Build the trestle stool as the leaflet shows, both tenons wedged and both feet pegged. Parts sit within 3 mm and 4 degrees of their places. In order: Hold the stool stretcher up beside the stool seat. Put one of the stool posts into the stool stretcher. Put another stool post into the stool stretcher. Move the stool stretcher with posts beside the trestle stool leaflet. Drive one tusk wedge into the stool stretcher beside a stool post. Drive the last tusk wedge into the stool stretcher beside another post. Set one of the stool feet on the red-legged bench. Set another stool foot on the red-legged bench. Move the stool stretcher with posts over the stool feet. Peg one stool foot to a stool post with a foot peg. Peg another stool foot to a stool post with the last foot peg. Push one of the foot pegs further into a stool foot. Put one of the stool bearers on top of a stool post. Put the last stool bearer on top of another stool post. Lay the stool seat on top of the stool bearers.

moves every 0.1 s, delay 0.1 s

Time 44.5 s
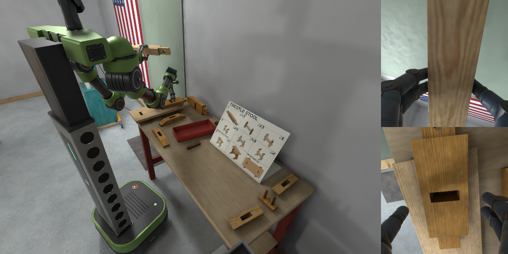C536 R456685616500600500547500412109t500436646i512563647m488563647e445641516 L411598659539472588510596526050t500541645i512474646m488475646e364664555

R500525498t500513502i500490502m500490502
R500522498t500502500i500498500m500498500
R500519498t500512501i500490501m500490501
R500512498t500495499i500503499m500503499
Rt500495499m500504499
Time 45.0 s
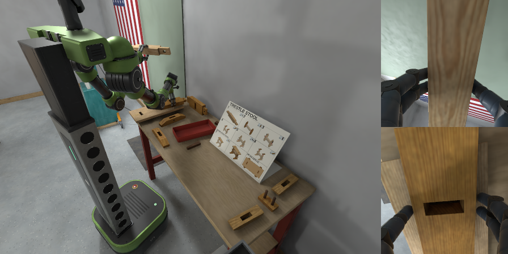C536 R456694616500600500547500412096t500444647i512557648m488556648e445642516 L411598659539472588510596526050t500541645i512474646m488475646e364664555

hold
Ri500503499
Rt500499499
hold
Rt500503500i500497500m500496500
Rt500505500i500495500
Rt500505500i500495500m500495500
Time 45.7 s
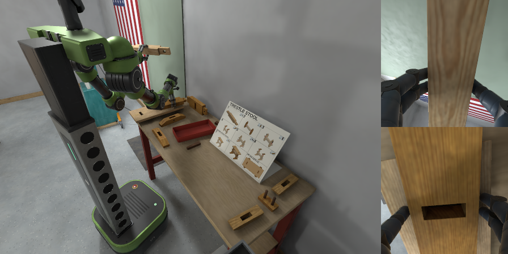C536 R456696616500600500547500412101t500440646i512559647m488558647e445642515 L411598659539472588510596526050t500541645i512474646m488475646e364664555

Rt500505500i500495500m500495500
Rt500505500i500495500m500495500
Rt500505500i500495500m500495500
Rt500505500i500495500m500495500
Rt500499500i500495500m500499500
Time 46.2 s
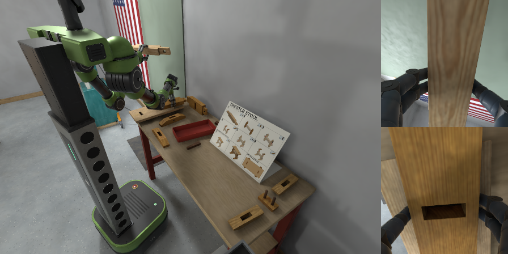C536 R456696616500600500547500412087t500447645i512551646m488551647e445642515 L411598659539472588510596526050t500541645i512474646m488475646e364664555

Rt500511500i500492500m500492500
Rt500523499i500483500m500483500
R500499499t500534496i500475499m500475499
hold
Rt500533495i500473498m500473498
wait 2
R501489498
R501479498
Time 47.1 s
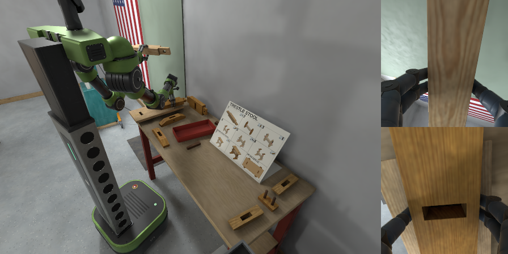C536 R456696616501600500547500412084t500450645i512551646m488551647e445642515 L411598659539472588510596526050t500541645i512474646m488475646e364664555

R500463498
R499451496504500502500
R497442489513500507500
R495440480522500514500
R493441471531499519500
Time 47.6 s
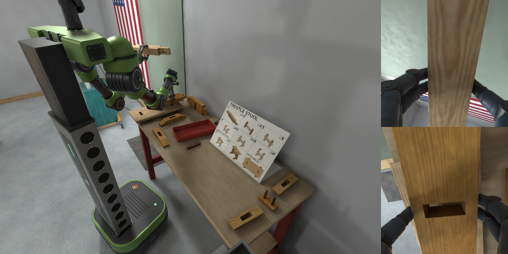C536 R455683616499600504547505412084t500450645i512551646m488551647e445643514 L411598659539472588510596526050t500541645i512474646m488475646e364664555

R491443466536499522500
R490444465538498523500
R490444465539498523500 L500499497500501500500
R489444466539498524500 L497508496499506501500
R489445466539499524500 L494519493496512503500
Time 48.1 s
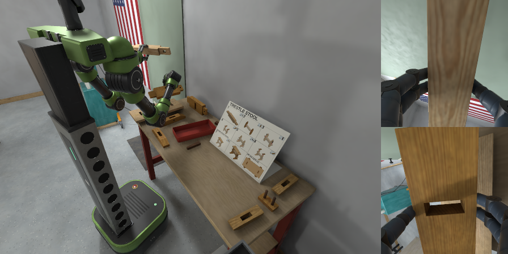C536 R450659605471580553539560430084t500450645i512551646m488551647e446663487 L411598658539472588510596526050t500541645i512474646m488475646e363664555

R489446466539499524500 L489535489493522506500
R490447466539499524500 L485546485491530508500
R490448468539499524500 L483554483490535509500
R490451472537499523500 L483555482490536509500
R487461486530500519500 L486547484491532508500
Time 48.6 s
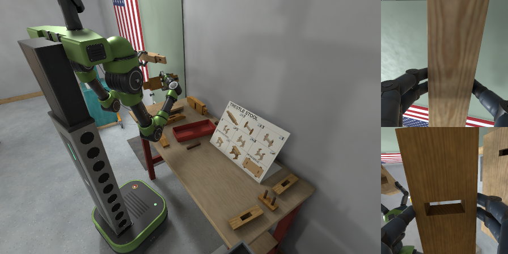C536 R445639594454536581520593469084t500451645i512551647m488551647e441669471 L408612655564483575508599515050t500541645i512474646m488475646e355666552

R485473502521500514500 L489536487493525506500
R483484514512500509500 L494521491496516504500
R484492518
R488496514 L499503496
hold
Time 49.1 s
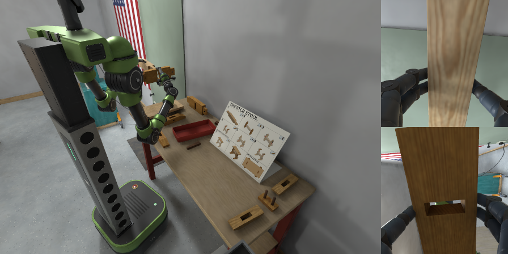C536 R440628595450504587503600497084t500451645i512551647m488551647e439670469 L404627651585495552503600504050t500541645i512474646m488475646e350666554

hold
hold
hold
hold
R498497499
R497497501501501499500
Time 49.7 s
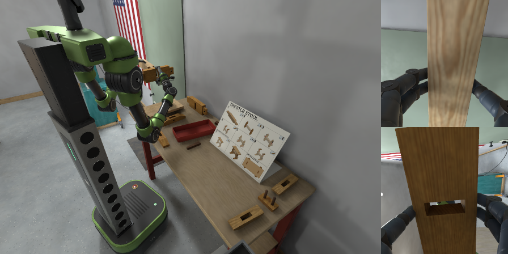C536 R438628597450503587502600498084t500451645i512551647m488551647e439669470 L404628650586496551502600504050t500541645i512474646m488475646e350666554

R497496502
R496497503
R496498504500500500500
R495499506
R495499506
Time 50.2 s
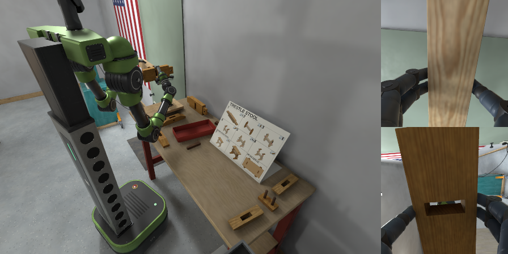C536 R437627599451503587503600498084t500451645i512551647m488551647e439669471 L404627650586496551502600504050t500541645i512474646m488475646e350666554

R495499506
R495499505
hold
hold
hold
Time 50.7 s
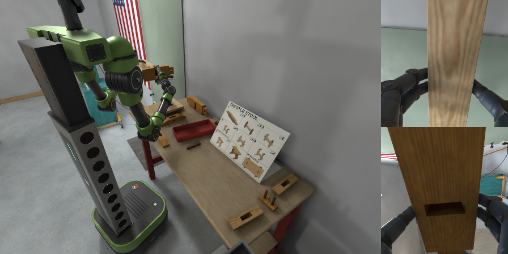C536 R436627601451503587503600498084t500451645i512552646m488552647e439669473 L404628651585496552502600504050t500541645i512474646m488475646e349666554

hold
R500498497
R502498494
R504498492501500500500
R505498491
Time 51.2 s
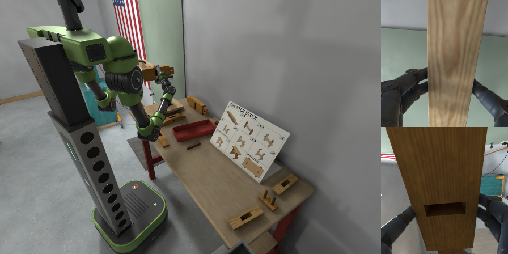C536 R436627600451503587503600498084t500451645i512552646m488552647e439669472 L404628651585496552502600504050t500541645i512474646m488475646e350666554

R504499492
hold
hold
hold
R501498498
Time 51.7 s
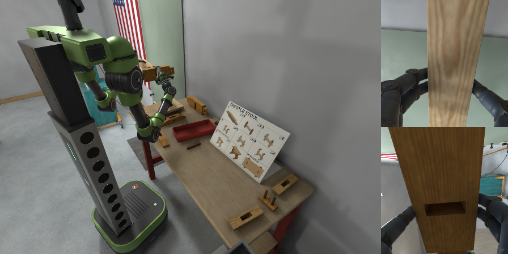C536 R437627599451503587503600499084t500451645i512552646m488552647e439669471 L404628650586496551502600504050t500541645i512474646m488475646e350666554

hold
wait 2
R501498497500496500500
R501498497500492501500
R502498497500490501500
R502498497500489501500
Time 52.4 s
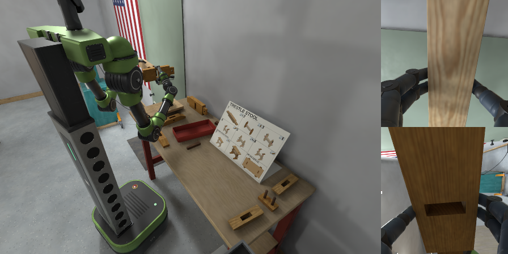C536 R437627598447503585502600499084t500451645i512552646m488552647e439669472 L404627650586496551502600504050t500541645i512474646m488475646e350666554

R502498497
hold
hold
hold
hold
hold
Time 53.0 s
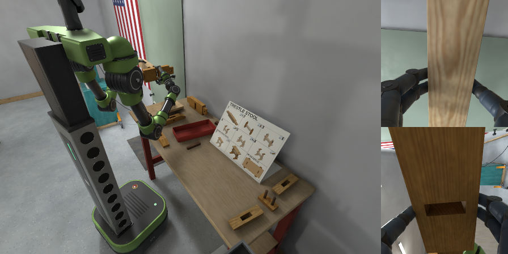C536 R438627598440502580502600499084t500451645i512552646m488552647e441668475 L404627650586496551502600504050t500541645i512474646m488475646e350666554

R500499499
R499499500501499500500
R498499501
R497498502
R496498504
R495498505
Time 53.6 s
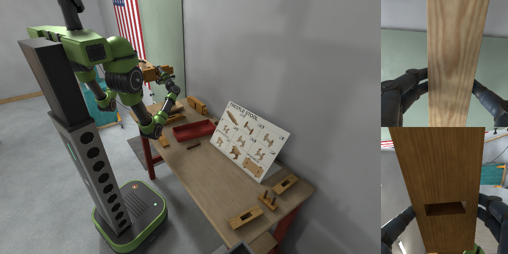C536 R437627599440502580502600499084t500451645i512552646m488552647e442667476 L404628650586496551502600504050t500541645i512474646m488475646e350666554

R495498506
R495499506
hold
R498498501
R499498499
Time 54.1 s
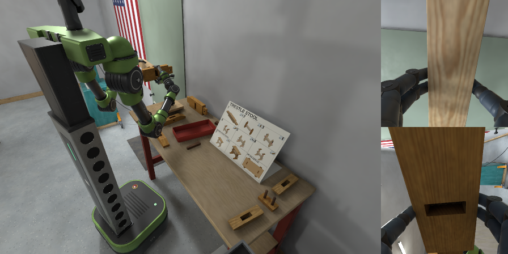C536 R435627602440502580502600499084t500451645i512552646m488552647e441667478 L404628650586496551503600504050t500541645i512474646m488475646e350666554

hold
hold
R495498506500501500500
R489498514
R484498521
R482499525
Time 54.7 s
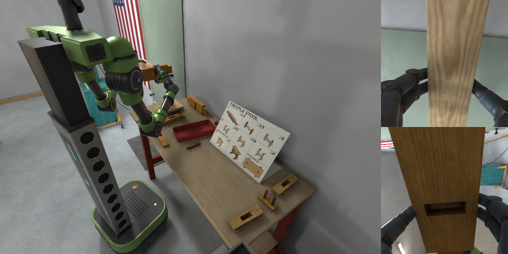C536 R433627606440502580502600499084t500451645i512552646m488552647e441666481 L404627650586496551503600504050t500541645i512474646m488475646e350666554

R481499526500501500500
R482498526
R484498522
R486498519
R488499515
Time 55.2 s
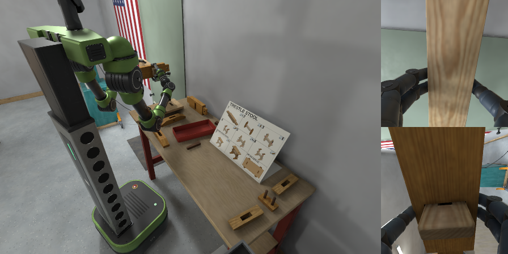C536 R427627616441502581502600499084t500451645i512552646m488552647e440663487 L404627650586496551503600504050t500541645i512474646m488475646e350666554

R490498512
R494498508
hold
hold
hold
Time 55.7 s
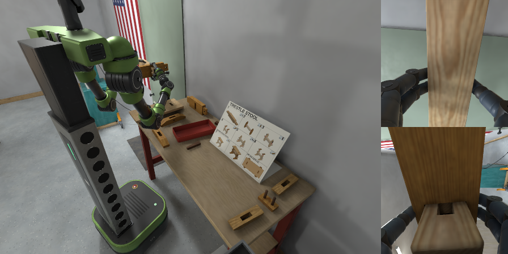C536 R425628620441503581502600498084t500451645i512552646m488552647e440661491 L404627651585496552502600504050t500541645i512474646m488475646e349666554

hold
R498498499 L501498496
R499498498 L500498497
R500498498
L501497498
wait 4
R499499498t500516500i500485500m500485500 L500498497
Rt500499500i500500501m500500501
Rt500498500i500501500m500501500
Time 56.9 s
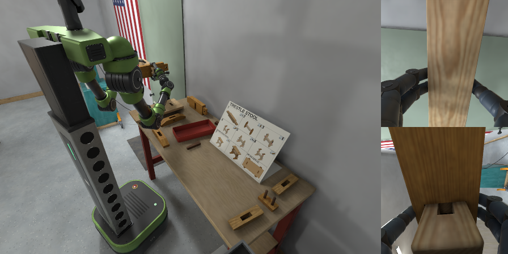C536 R425628620441502581502600499084t500451645i512552646m488552647e440661491 L403627651586496551502600504050t500541645i512474646m488475646e349666554

Rt500497500i500502500m500502500
Rt500496500i500502500m500502500
Rt500491500i500504500m500505500
Rt500493500i500504500
Ri500503500m500503500
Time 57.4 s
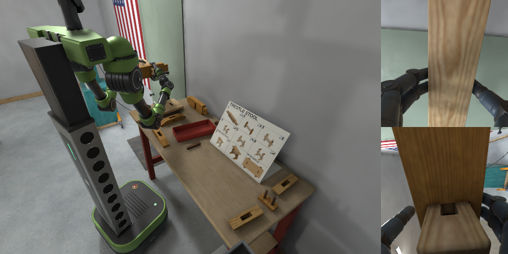C536 R425628620441502581502600499098t500444645i512559646m488559647e440661491 L404628651586496551502600504050t500541645i512474646m488475646e349666554

Rm500502500 Li500522493
Rm500501500
Rm500499500
hold
Ri500499500
Ri500498500m500499500
hold
Rm500499500
hold
R503500495t500510500m500491500 L502500493499501499500
R507503490t500513500m500487500 L505504485500504498500
R515505480t500513500m500499500 L510511473500509498500
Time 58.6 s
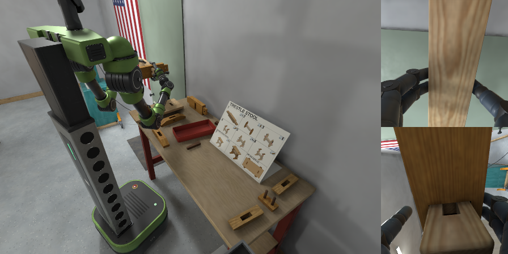C536 R425628620441502581502600499100t500443645i512560646m488560646e440661491 L404628651586496551502600505050t500542645i512475646m488475646e349666554

R525502467t500501500i500498500m500498500 L515518461500515498500
R533501459501502495500t500506500i500491501m500491501 L519525449500519498500
R539501456504505488500t500517499i500481502m500479502 L523531438500523498500
R539502464506508478500t500529495i500472501m500469501 L526536431501526499500
R533504477509511469500i500472501 L527538428501528499500i500525491
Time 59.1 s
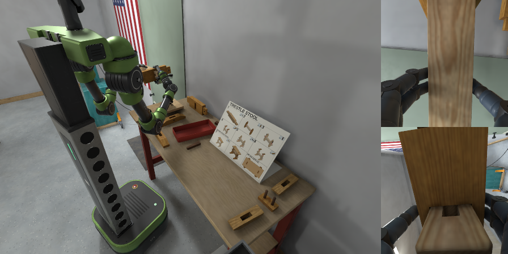C536 R434630608443505582507600499086t500456645i512559646m488560646e441665482 L409635636594493535506600503050t500541645i512473647m488475646e349669544

R527506490511513462500m500469501 L528539426502529499500
R522507498513513458500t500522496m500468500 L530540425502529499500
R520508501515512456500i500470500 L531540425502529500500
R519508501517511455500 L532541424502529502500
R521507501518510455500 L531541423503531503500t500471493i500531490m500531490
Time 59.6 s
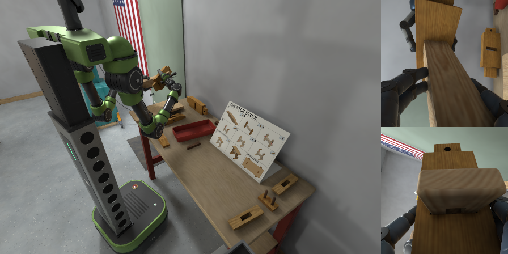C536 R446635602463519591552585504084t500460644i512561646m488560646e443667477 L419650608599487500513599501055t500540645i512468647m488469646e348672528

R521508501518509454500 L530541425503530503500t500476493i500520494m500529492
R522508500517508457500t500525496i500475501 L529539429503529502500t500488497i500512498m500515497
R515508499513505468500 L520529447502521501500t500509507i500490508m500490508
R509505499m500472500 L511516469t500509508i500491508m500491508
Lt500507506i500494506m500494506
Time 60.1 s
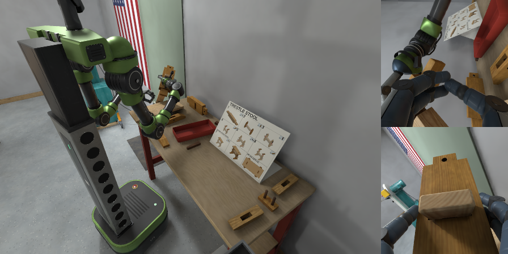C536 R455638603485513598591540508084t500456645i512557647m488558646e444667476 L429665578592489463512599500000t500510639i512499641m488499641e347673520

Lt500500502
Lt500497501i500504501m500504501
Lt500496500i500504500m500504500
R500499499500500500500 Lt500496500
Li500497500m500497500
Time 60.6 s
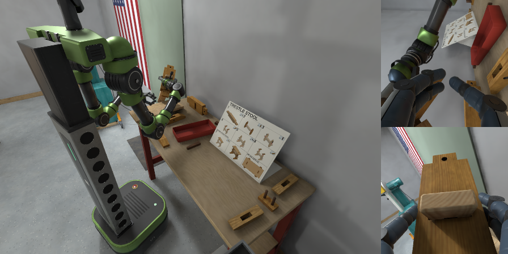C536 R456639603486512598593534510084t500456645i512557647m488557646e445667476 L430667575591489459512599500004t500515645i512494647m488494647e347673519

L501500500496495498500t500507500i500485500m500485500
L502501502490488494500t500516500i500479500m500479500
R499499499 L504502504484481492500t500524500i500472500m500472500
L505503506481477490500t500527500i500470500m500470500
L506504508479474491500t500523500i500475500m500475500
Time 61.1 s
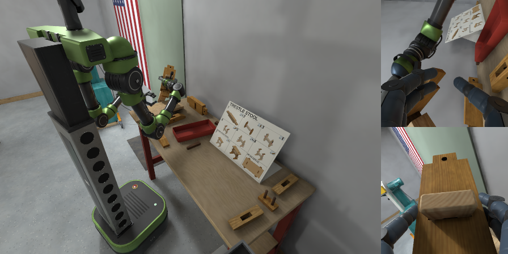C536 R456639603485511598593535510084t500456645i512557647m488557646e445667476 L431667576593483469516598493033t500526645i512477647m488477647e345673515

L508505511477472491500
L509506513476470492500
L510506516476469493500
L510507518476467493500
L510508520476466494500
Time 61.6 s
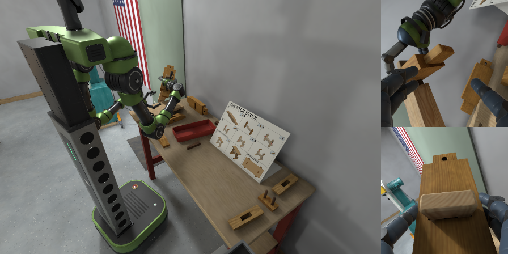C536 R456639603485511598593535510084t500456645i512557647m488557646e445667476 L435669583594470517534589471080t500549645i512452647m488453647e337670500

L509510522476465494500
L508510523477464493500
L506509522480465492500
L505508520484468492500
L503506516488472491500
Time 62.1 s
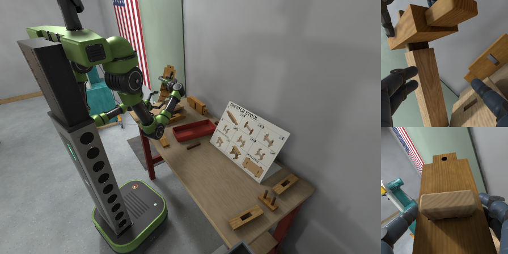C536 R456639603485511598593535510084t500456645i512557647m488557646e445667476 L439674593571477566556576466080t500549645i512452647m488452647e328669501

L503504514491476491500
L503503511493480491500
L502503510495483491500
L502503509496485492500
L502503509497486492500
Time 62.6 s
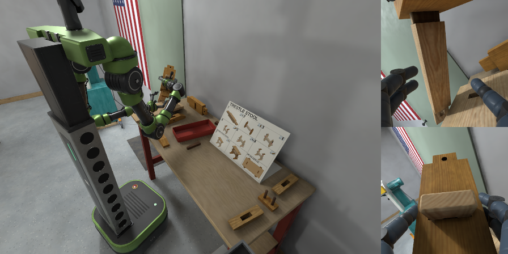C536 R456639603485511598593535510084t500456645i512557647m488557646e445667476 L439677599545480587572566478080t500549645i512452647m488452647e330671508

L502503509498486491500
L502503509498486490500
L503502508499487489500
L504502508499487488500
L505502508500488487500
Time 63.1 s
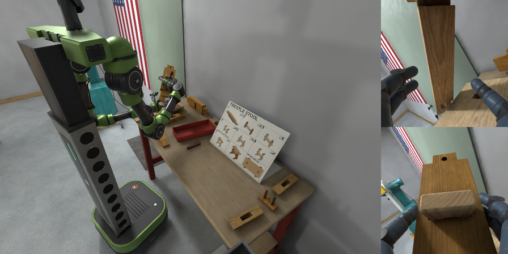C536 R456639603485511598593535510084t500456645i512557647m488557646e445667476 L440678603528479594581557488080t500549645i512452647m488452647e334672512

L506501509501488485500
L507501508502489484500
Ri500477500 L509500508503489482500
L508499505503492485500
L506498503
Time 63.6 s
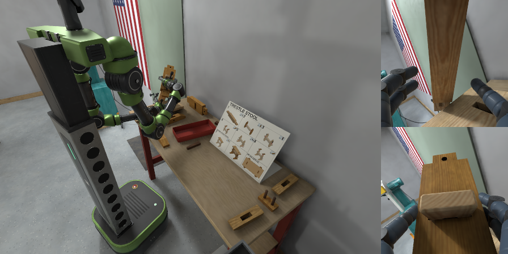C536 R456639603485511598593535510084t500456645i512557647m488557646e445667476 L443679607506475597592538504080t500549645i512452647m488452647e346673518

hold
hold
hold
hold
hold
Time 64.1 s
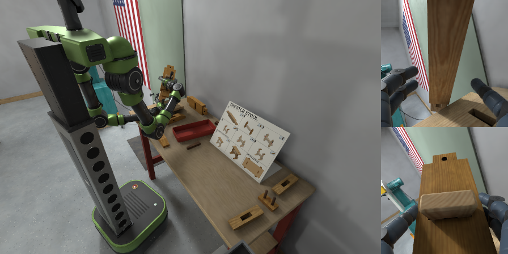C536 R456639603485511598593535510084t500456645i512557647m488557646e445667476 L444679608502473596594533507080t500549645i512452647m488452647e348673519

hold
hold
L499500500
L499500501
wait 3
L498496507t500498500i500501500m500501500
L497493516t500495500i500504500m500504500
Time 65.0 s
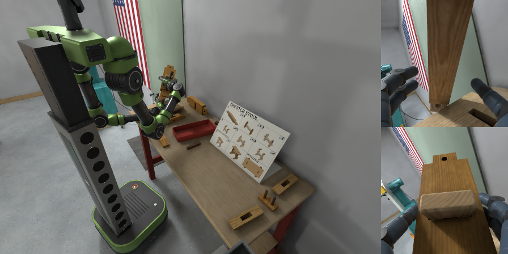C536 R456639603485511598593535510084t500456645i512557647m488557646e445667476 L444679608502473596594533507080t500549645i512452647m488452647e348673519

L497491522501500500500
L497491524t500496500i500504500m500504500
L498492522t500493500i500505500m500505500
L499493520t500499500i500502500m500502500
L499494518t500492499i500506499m500506499
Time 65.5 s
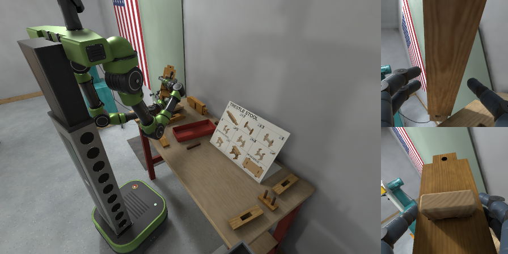C536 R456639603485511598593535510084t500456645i512557647m488557646e445667476 L443676616502473596594533507068t500542646i512457647m488458647e350673521

L499494516t500502500i500499500m500499500
L499495512i500499500m500499500
hold
hold
hold
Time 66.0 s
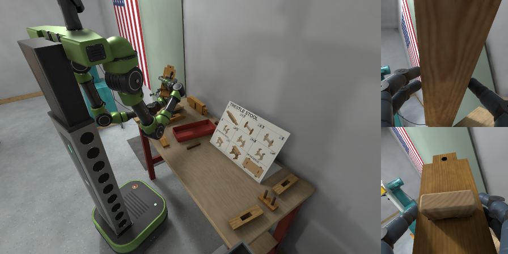C536 R456639603485511598593535510084t500456645i512557647m488557646e445667476 L443675622502473596594533507068t500543646i512458647m488458647e352673522

hold
Lt500496500i500504500m500504500
Lt500495500i500505500m500505500
Lt500495500
Lt500495500i500505500m500505500
Lt500495500i500505500m500505500
Lt500495500i500505500m500505500
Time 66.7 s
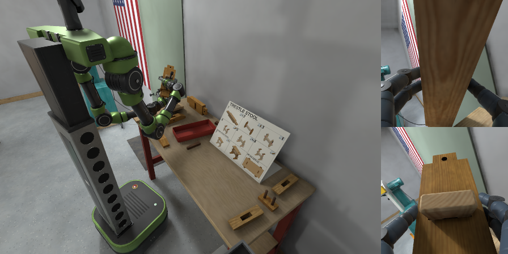C536 R456639603485511598593535510084t500456645i512557647m488557646e445667476 L443675622502473596594533507057t500537646i512463647m488463647e352673522

Lt500495500i500505500m500505500
Lt500495499i500504499m500504499
Lt500484496i500513497m500513497
Lt500473492i500521495m500521495
Ri500478500m500474500 Lt500471490i500523494m500523494
Lt500470490i500524494m500524494
Lt500471490
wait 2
R499497500 L499497498
R500494500 L499494498
R500490500 L499490498
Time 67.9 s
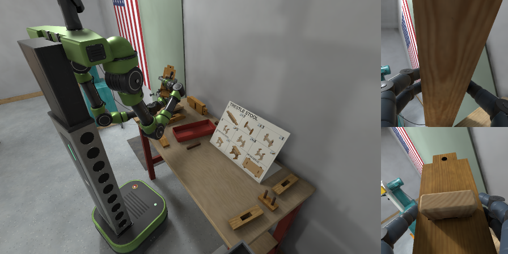C536 R456639603485512598593535510084t500456645i512557647m488557646e445667476 L444675622502473596594533507050t500533645i512466646m488466646e352673522

R500487499 L499486499500500501500
R504485498500501503500 L499482499500500504500
R509485498500501508500 L498481499500501509500
R514489498500502512500 L498481499500501513500
R517494499500502515500 L498484499500502516500
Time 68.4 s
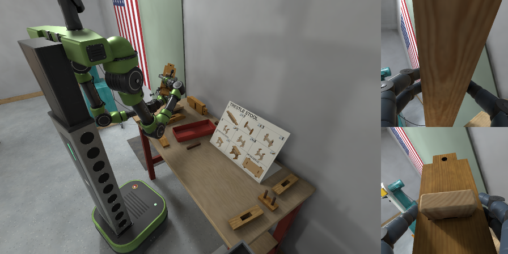C536 R457635603485511598592538509084t500456645i512557647m488557646e445667477 L443670622503473596593536507050t500533645i512466646m488466646e351673522

R519498499500502517500 L498486499500502518500
R520501498499502519500 L498487499499502520500
R520504498499503520500 L498487498499502521500
R520506497499503521500 L498487498499503522500
R520508497499503522500 L498488498499503523500
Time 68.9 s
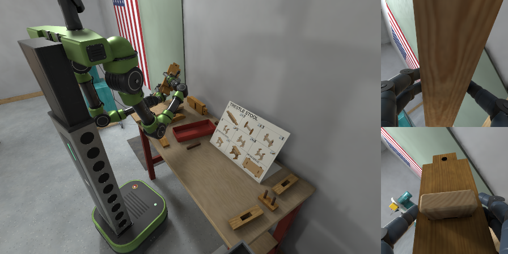C536 R464634603485508599580560508084t500456645i512557647m488557646e447667477 L443665622511475596582557505050t500533645i512466646m488466646e349673520

R519510497499503522500 L498488499500503524500
R518513497499503523500 L499488499500503524500
R516515497499503523500 L499489499499503524500
R515517497499503523500 L499489499499503524500
R513518497499503523500 L499490498499503524500
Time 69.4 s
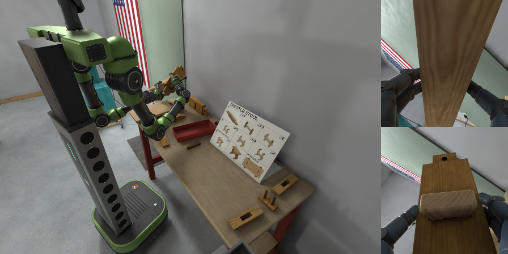C536 R472638602486503599557582505084t500456645i512557647m488557646e446667474 L442662622522481596560580503050t500533645i512467646m488466646e349673520

R511520497499503523500 L498491498499502524500
R509521497499503523500 L498492499499502523500
R507522497499502522500 L498493499499502523500
R505521497499502521500 L499493499499502522500
R504520497499502519500 L499494499499502520500
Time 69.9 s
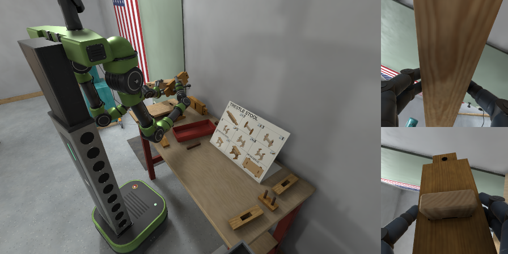C536 R477647601489499599525597503084t500456645i512557647m488557646e444669471 L442659622531491595528596501050t500533645i512467646m488467646e352673522

R502519497499502518500 L499494499499502519500
R501518497499502516500 L499495499500502517500
R500516497499502514500 L500495499500501515500
R499511498500502510500 L500496498500501511500
R499506498500501505500
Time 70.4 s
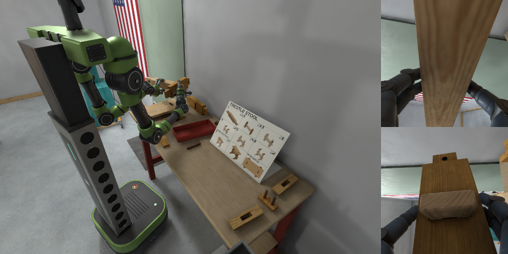C536 R478654600492497600503600503084t500456645i512557647m488557646e442670469 L442658622534498594506600500050t500533645i512467646m488467646e355672524

hold
hold
hold
L499498499500503500500
L499498499500507500500
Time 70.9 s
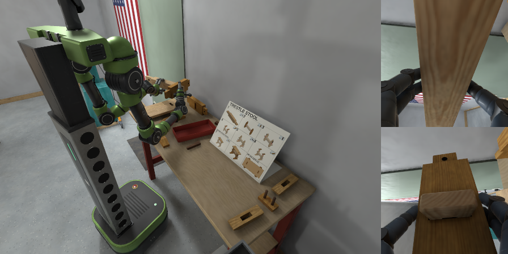C536 R478656600493497600498600503084t500456645i512557647m488557646e441670468 L442658622535500594500600500050t500534645i512467646m488467646e355672525

L498498499500511500500
L498498498500514500500
L498498498500516500500
L498498498500516500500
R499498500 L499498498500515500500
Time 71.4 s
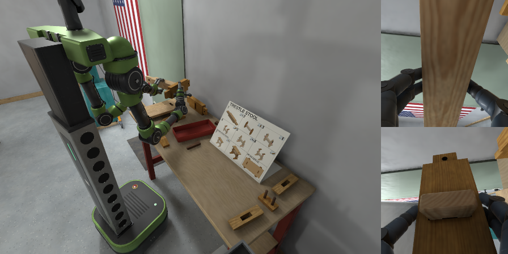C536 R478656600493497600498600503084t500456645i512557647m488557646e441670468 L442658622549500587500600500050t500534645i512467647m488467646e352672523

R498498500 L499498497500513500500
R496498502 L499498497500509500500
R493498504
R490498506 L500498497500503500500
R489498506
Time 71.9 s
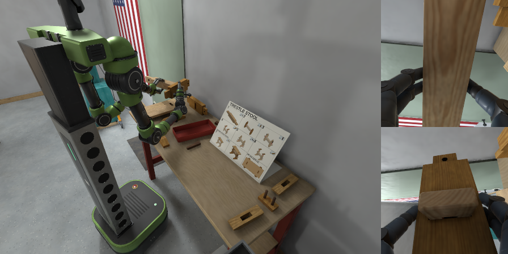C536 R477656601493497600498600503084t500456645i512557647m488557646e441670468 L442658622560500580500600500050t500534645i512467647m488467646e350673522

R489498506
R490498505
R491498505t500526497i500479500
hold
R495499503 L501498498
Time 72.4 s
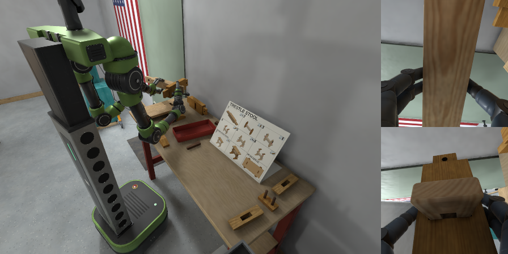C536 R474656603493497600498600503084t500456645i512557647m488557646e441670469 L441658622560500580500600500050t500534645i512467647m488467646e350673522

hold
R496498501
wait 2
R498498500t500520498i500484501m500481501 L500498498
Rt500507500i500495501m500493501 L500498499500500500500
R499499500t500499500i500501500m500501500
